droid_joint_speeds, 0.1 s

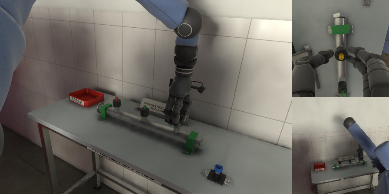R joints 130 11 111 114 48 25 18, 465 -749 906, 0 0 -100, -57 82 0, 36, tips 0 -30 177, 15 28 178, -15 28 178. Torso joints 561. Base. Camera -159 -408 1293, 87 -29 -40, -30 -95 4

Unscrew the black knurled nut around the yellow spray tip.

[0.21, 0.09, 0.16, 0.02, -0.30, 0.06, 1.75, 0.76, 0.000, 0.000, 0.000, 0.000, 0.000, 0.000, 0.000, 0.000, 0.000, -0.003, 0.000, 0.000, 0.00]
